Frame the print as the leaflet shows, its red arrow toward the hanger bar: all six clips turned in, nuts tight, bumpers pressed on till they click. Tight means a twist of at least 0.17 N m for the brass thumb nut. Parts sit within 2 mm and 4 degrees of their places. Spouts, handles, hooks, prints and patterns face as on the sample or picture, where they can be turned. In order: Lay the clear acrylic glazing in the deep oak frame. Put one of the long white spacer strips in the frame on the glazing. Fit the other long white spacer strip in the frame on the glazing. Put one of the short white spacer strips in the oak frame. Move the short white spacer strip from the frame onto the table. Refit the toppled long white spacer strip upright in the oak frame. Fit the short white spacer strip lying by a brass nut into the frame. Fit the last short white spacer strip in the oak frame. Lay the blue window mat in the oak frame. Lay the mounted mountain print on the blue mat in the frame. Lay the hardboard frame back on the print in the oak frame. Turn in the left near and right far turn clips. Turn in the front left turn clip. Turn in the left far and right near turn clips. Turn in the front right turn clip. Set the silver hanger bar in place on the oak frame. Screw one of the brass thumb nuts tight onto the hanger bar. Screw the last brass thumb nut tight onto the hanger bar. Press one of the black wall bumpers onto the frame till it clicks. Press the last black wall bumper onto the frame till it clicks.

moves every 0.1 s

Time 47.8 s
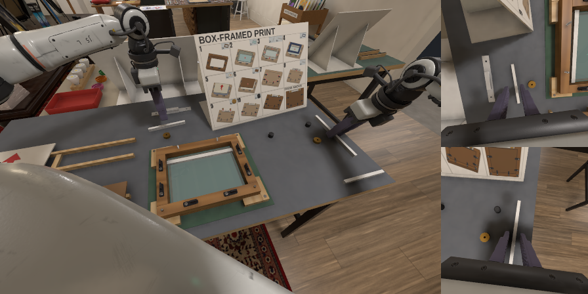C551 R600602353492595530597500525030e604529258 L449591365500600500531500405030e394531315

hold
hold
R500500500500500500477
hold
hold
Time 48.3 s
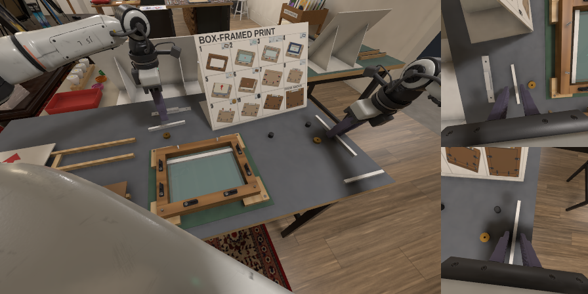C551 R600602353492595530597500525021e604529258 L449591365500600500531500405030e394531315

hold
hold
hold
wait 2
R500493500
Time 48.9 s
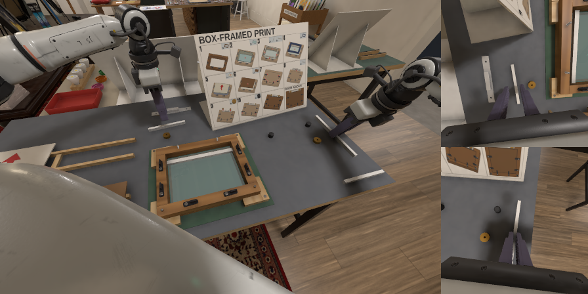C551 R600602353492595530597500525008e604529258 L450591365500600500531500405030e394531315

R499484500
R499472500500499500500
R496465498500498500500
R485470493500495500500
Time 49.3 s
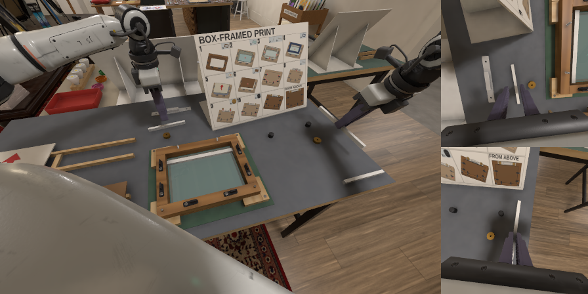C551 R599589352492595530596500527008e604524257 L450591365500600500531500405030e394531315

R471480487500491500500
R458490482500486500500
R449497478499482500500e506491491
R445500475499481500500e504493494
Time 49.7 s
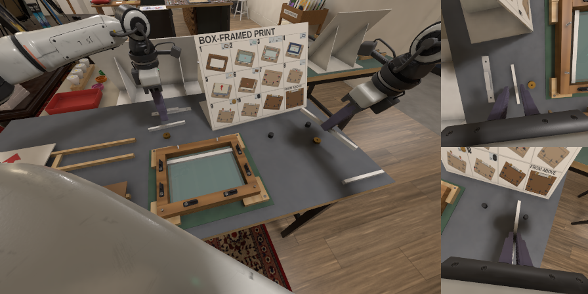C551 R579586343486595527587499548008e607519253 L450591365500600500531500405030e394531315

R445500475500481501500e502494497
R445500476500481501500
R444500476499481501500
R444500475499481501500
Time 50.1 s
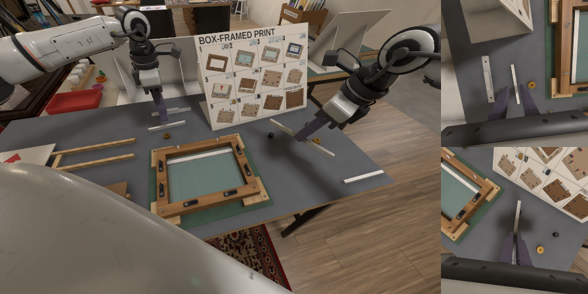C551 R554586333478595522570500572008e607517252 L450592365500600500531500405030e394531315

R444500475499481500500
R445500476500482500500
R445500476500482501500
R445500476499481501500
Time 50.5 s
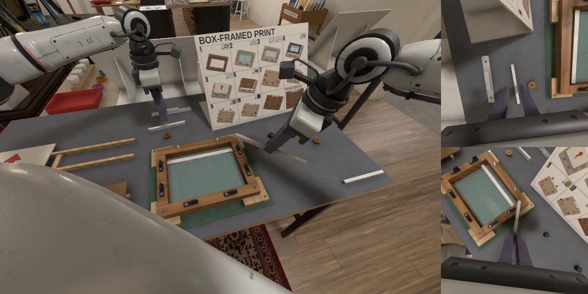C551 R530586322473595515547500588008e602517257 L449592365500600500531500405030e394531315

R445500476499481500500
R445500475500481500500e474496518
R445500475500481501500
R446500476500482501500
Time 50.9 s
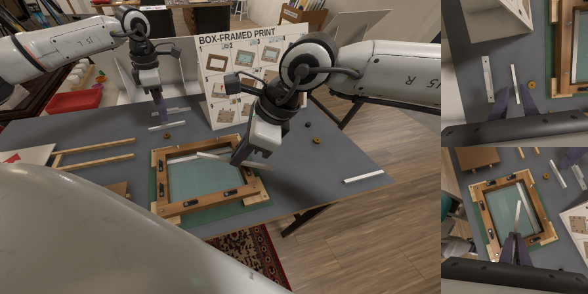C551 R505586311470595506519500598008e590515265 L450591365500600500531500405030e394531315

R449501478500483501500
R460504483500487500500
R473506488500491500500
R487507494
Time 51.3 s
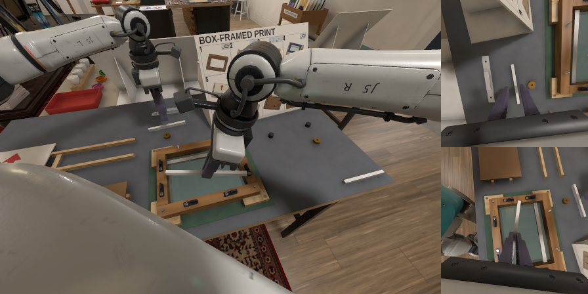C551 R490588304470595501501500600008e578517272 L450591365500600500531500405030e394531315

R497506499500499501500
R500504500
hold
hold
hold
